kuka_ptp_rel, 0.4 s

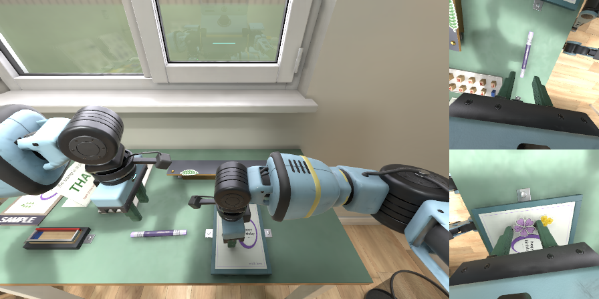R joints 109 17 -90 105 76 -89 -7, 433 -16 25, 0 0 -100, 100 10 0, 49. L joints 122 49 -84 122 92 -95 -16, 439 200 143, 1 0 -100, -100 -1 -1, 36. Torso joints 329. Base. Camera 224 0 499, 77 0 -64, 0 -100 0

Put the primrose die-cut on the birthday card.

R: PTP_REL {A1 0.12, A2 0.13, A3 0.30, A4 0.20, A5 0.23, A6 -0.08, A7 0.22}
R: GRIP(49.1)
